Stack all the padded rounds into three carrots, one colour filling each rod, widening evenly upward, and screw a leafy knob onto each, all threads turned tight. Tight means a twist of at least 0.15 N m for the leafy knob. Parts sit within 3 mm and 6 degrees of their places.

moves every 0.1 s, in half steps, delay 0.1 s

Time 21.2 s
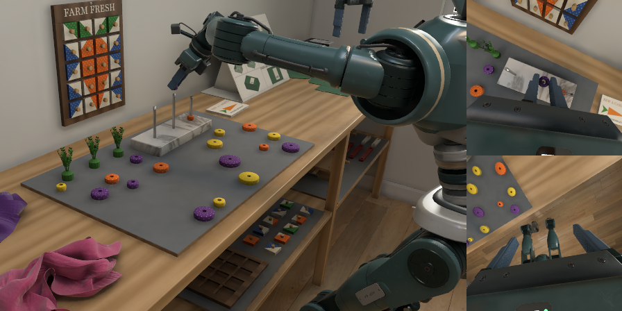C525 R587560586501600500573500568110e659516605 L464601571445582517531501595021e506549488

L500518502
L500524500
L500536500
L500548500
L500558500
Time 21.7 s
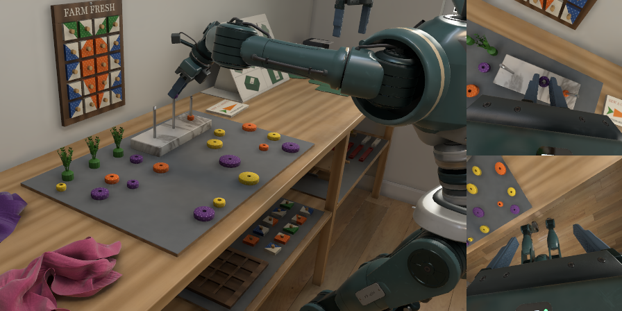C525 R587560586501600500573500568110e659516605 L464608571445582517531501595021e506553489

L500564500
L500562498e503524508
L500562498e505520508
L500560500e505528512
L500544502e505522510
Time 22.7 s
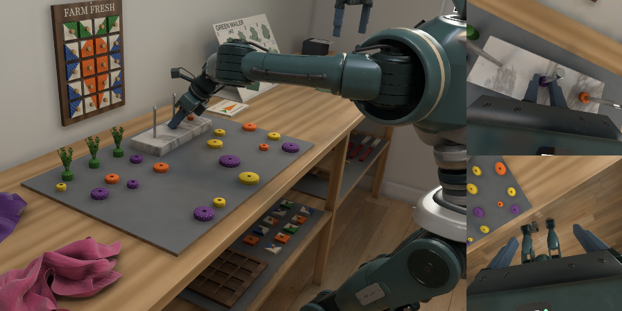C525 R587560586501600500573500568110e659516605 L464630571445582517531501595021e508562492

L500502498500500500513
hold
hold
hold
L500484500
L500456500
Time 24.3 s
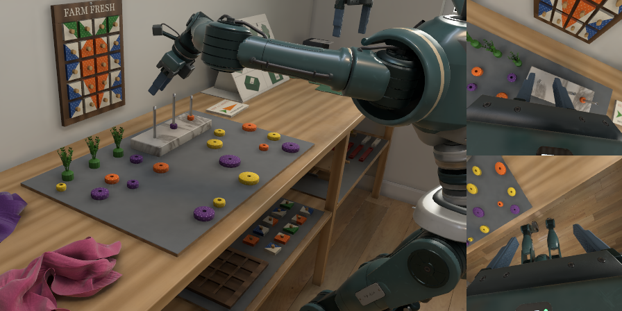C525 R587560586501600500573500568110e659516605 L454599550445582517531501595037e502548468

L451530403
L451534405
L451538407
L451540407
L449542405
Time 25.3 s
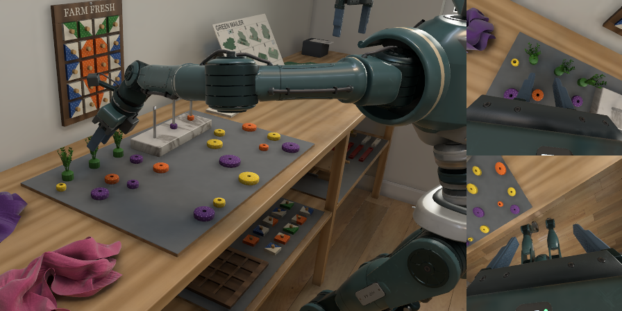C525 R587560586501600500573500568110e659516605 L427619499445582517531501595037e506557435

L453550431
L465540454
L476526478
hold
hold
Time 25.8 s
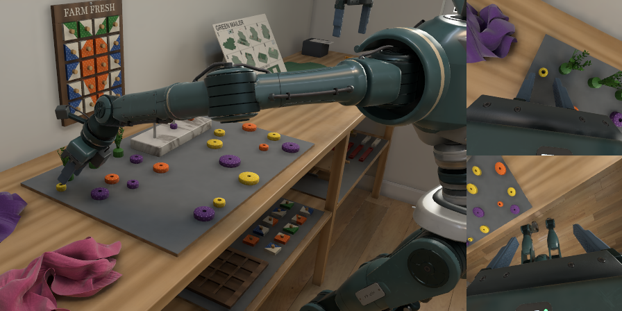C525 R587560586501600500573500568110e659516605 L417631483446582517531501595037e506561435

hold
L500500500
L492510501
L480526505
L475534510
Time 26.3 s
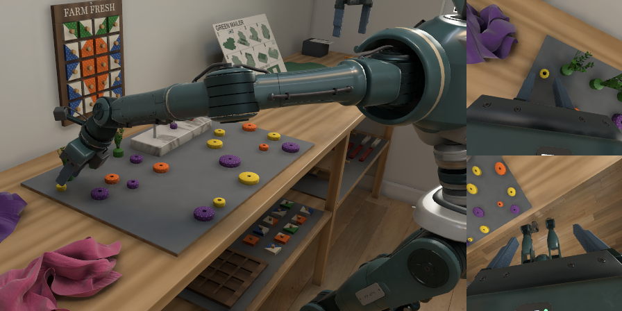C525 R587560586501600500573500568110e659516605 L416632483445582517531501595037e506561436

L479530510
L486518505
hold
hold
L500500500
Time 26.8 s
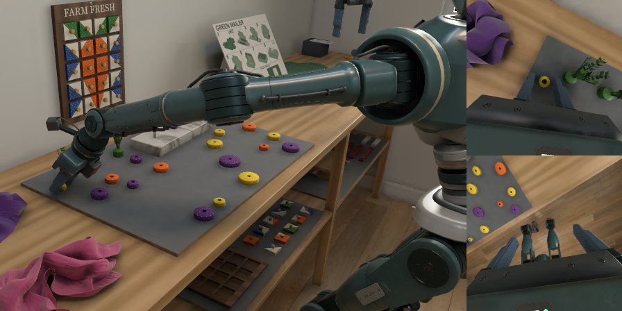C525 R587560586501600500573500568110e659516605 L411638485445582517531501595037e504566444

L500500500500500500463
hold
hold
hold
hold
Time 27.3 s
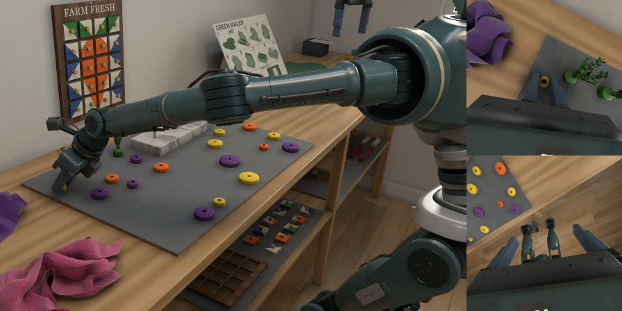C525 R587560586501600500573500568110e659516605 L411638485445582517531501595021e504566444

hold
L508490501
L524472502
L539454517
L549446543
L553448564
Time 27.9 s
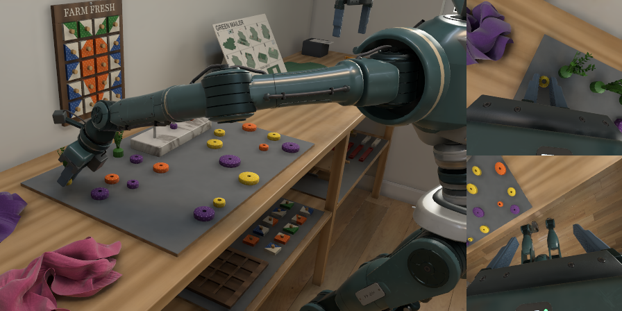C525 R587560586501600500573500568110e659516605 L416633486445582517531501595021e505562438

Re500502500 L553452574e498476502
L552454577
L550456581
L548460583
L546460585
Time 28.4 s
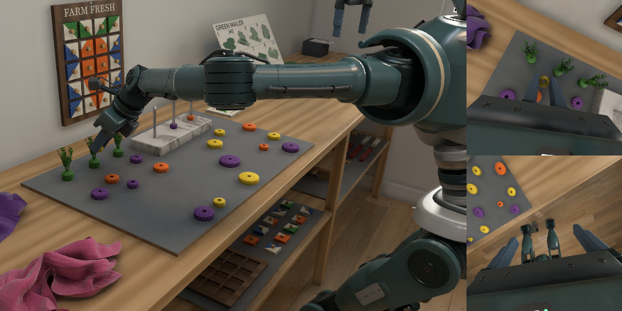C525 R587560586501600500573500568110e659516605 L430620505445582517531501595021e505556439

L546464583
L546464585e490482553
L544466585e492478557
L544468587
L546470589
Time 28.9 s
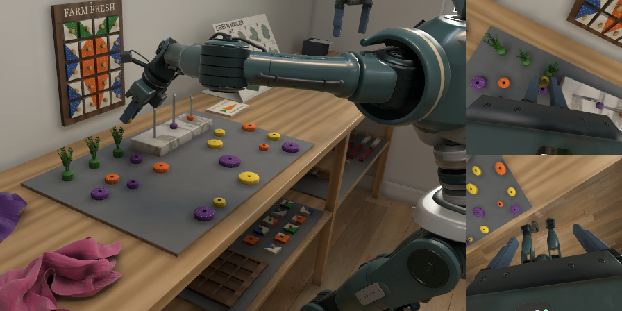C525 R587560586501600500573500568110e659516605 L442609528445582517531501595021e502552451

L546472589
L540482579
L528496558
L516504533
L507502514
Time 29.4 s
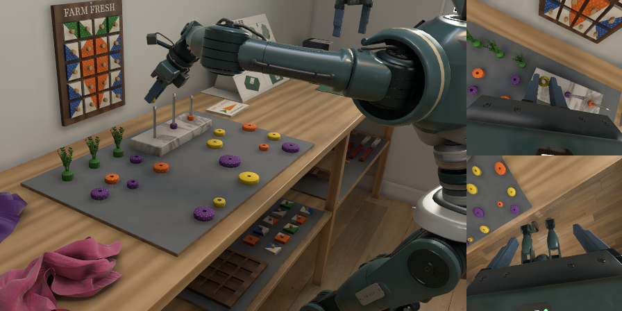C525 R587560586501600500573500568110e659516605 L453604550445582517531501595021e502550468

hold
hold
hold
L500510498
L500518498
L500520500
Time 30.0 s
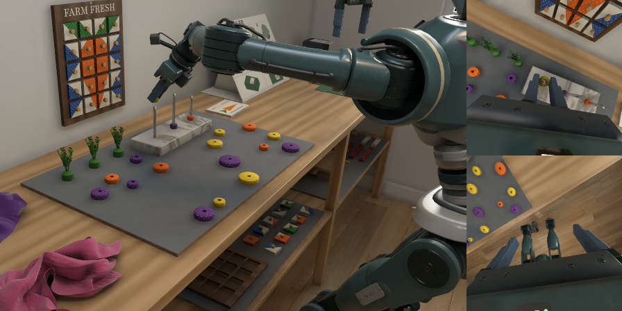C525 R587560586501600500573500568110e659516605 L454605551445582517531501595021e502550470

L500520500
L500528500
L500540500
L500558500e501516508
L500568500
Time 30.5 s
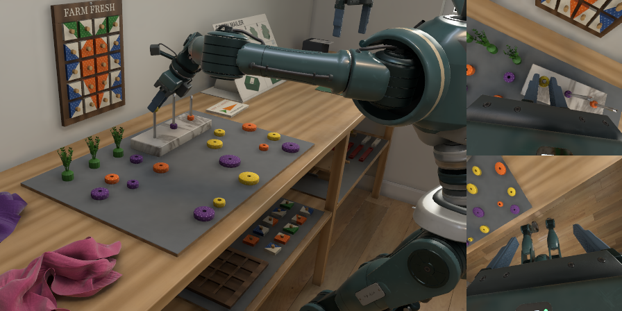C525 R587560586501600500573500568110e659516605 L454612551445582517531501595021e502553470

L500574500
L500570500
L502550500
L500524500
L500508500
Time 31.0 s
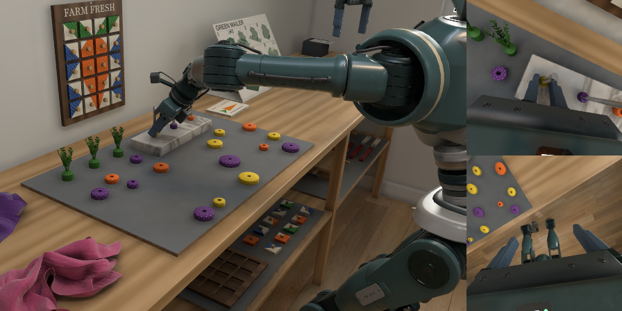C525 R587560586501600500573500568110e659516605 L454630551445582517531501595021e502560473

hold
hold
L502502500498500500513
hold
hold
L500502500
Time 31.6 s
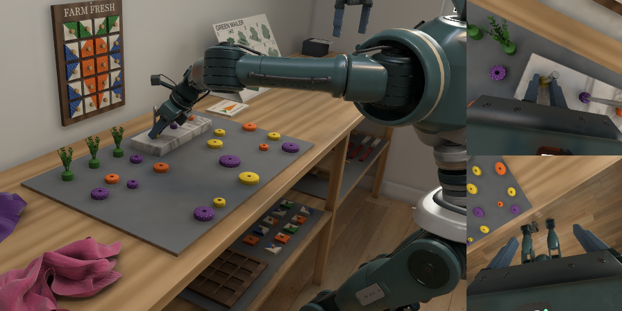C525 R587560586501600500573500568110e659516605 L454630551445582517531502595021e502561474

hold
hold
hold
hold
L500484500502500500508
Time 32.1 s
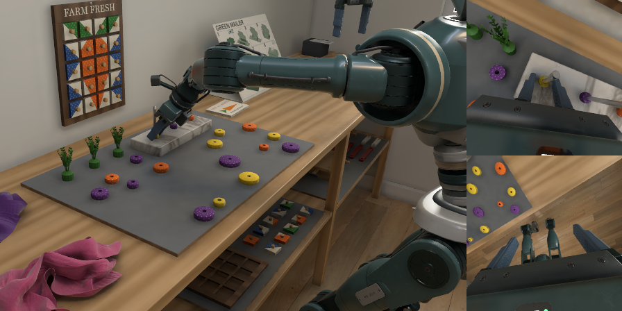C525 R587560586501600500573500568110e659516605 L454631551445582517531502595034e502561474

L500460500
L498434500
L498414500
L499412486e498458474
L497424462e497462458
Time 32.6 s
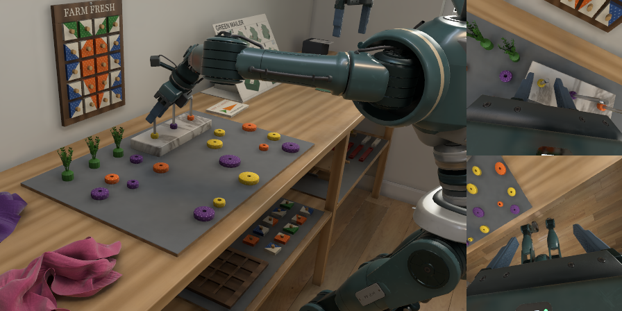C525 R587560586501600500573500568110e659516605 L454615551445582518531501595042e502555471

L495452434
L494484412
L491508402
L491522400
L493530402
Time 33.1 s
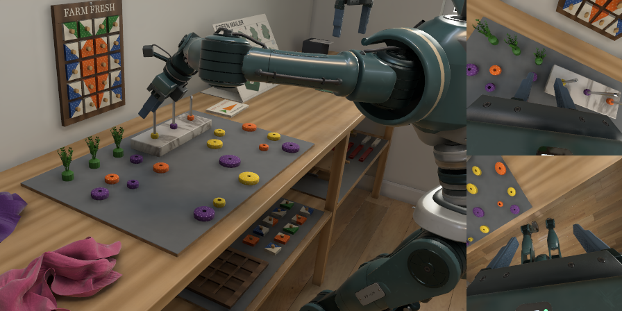C525 R587560586501600500573500568110e659516605 L452608530445582518531501595042e502551452

L493534404498500498500
L493538406
L494544408
L494552414
L494560420
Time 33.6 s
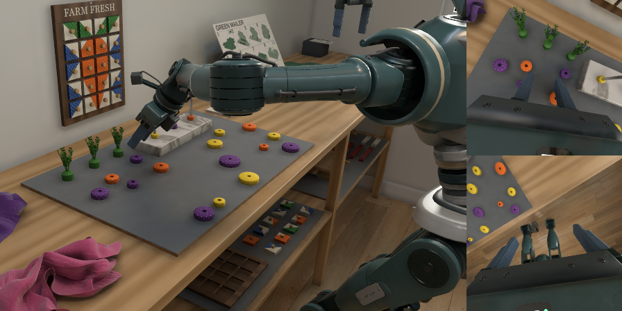C525 R587560586501600500573500568110e659516605 L451619505446582517531501595042e508556430

L496560438
L497552462
L499536482
L500516494
hold
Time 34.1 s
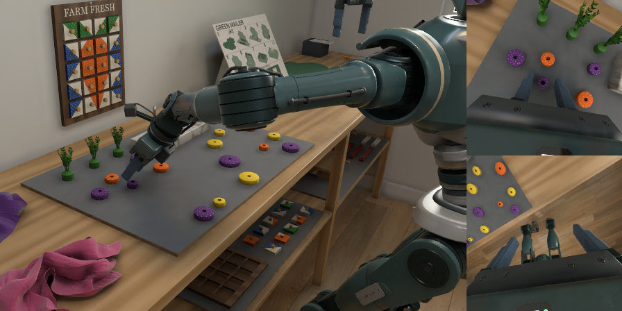C525 R587560586501600500573500568110e659516605 L450632493446582517531501595042e512559422

hold
L500516502
L500532504502500502500
L500532502
L500524500
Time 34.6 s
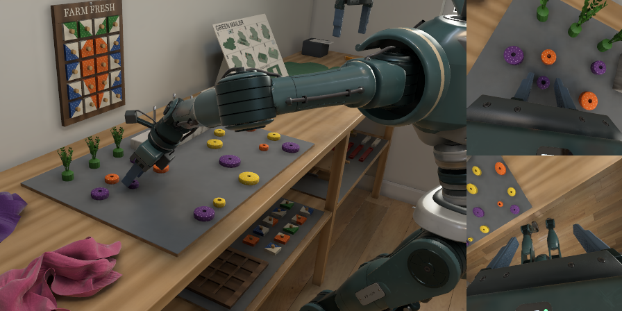C525 R587560586501600500573500568110e659516605 L450636494445582517531501595042e511559423

hold
hold
L500500502
L502500500500500500460
L500500500500500500460
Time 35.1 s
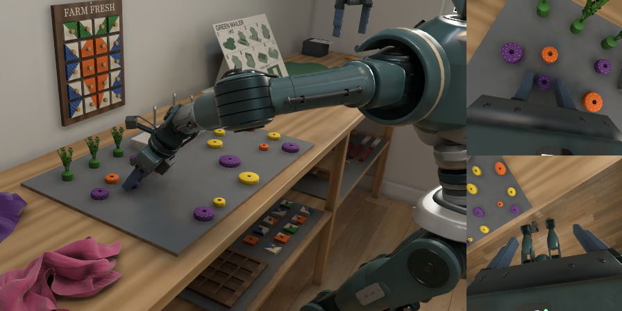C525 R587560586501600500573500568110e659516605 L450638494445582517531501595041e511560424

L500500500500500500463
hold
hold
hold
L500486502
L500460506
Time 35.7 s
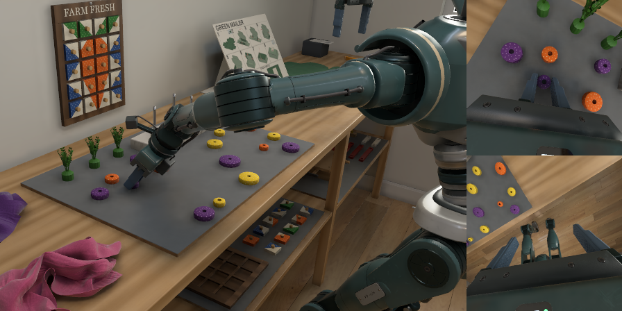C525 R587560586501600500573500568110e659516605 L450638494445582517531501595027e511560424

Re502500500 L504436522e500482498
L509424545
L513424569
L516436583
L516444591
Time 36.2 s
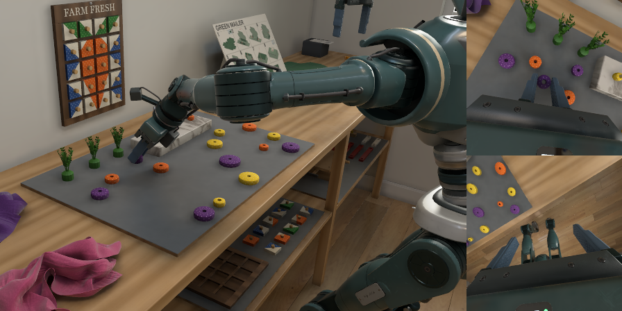C525 R587560586501600500573500568110e659516605 L452622503445582518531501595027e510556427

L517450593
L519456597
L519460599e480474588
L519464599e486474587
L519464601
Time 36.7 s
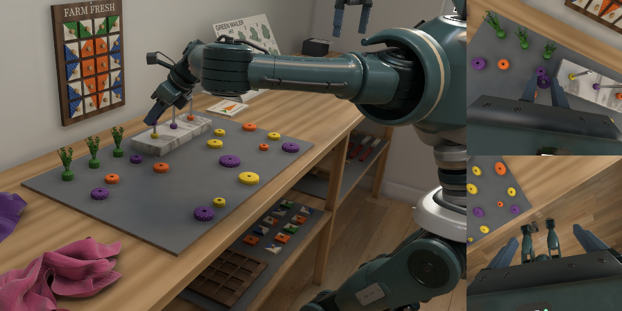C525 R587560586501600500573500568110e659516605 L457609528445582517531501595027e503551447

L519470603
L519474603
L519478605
L519482603
L516490591
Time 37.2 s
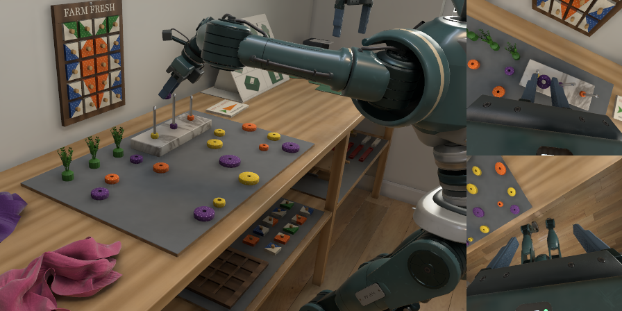C525 R587560586501600500573500568110e659516605 L462601556445582517531501595026e503548473

L513502565
L507506538
L503504516
hold
hold
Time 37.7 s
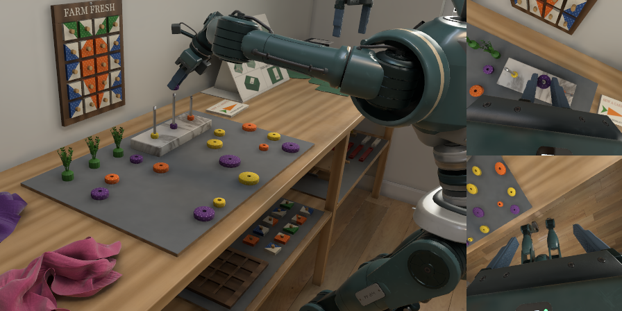C525 R587560586501600500573500568110e659516605 L464601571445582517531501595026e507549488

hold
L500508498
L500514498
L500518500
L500520500
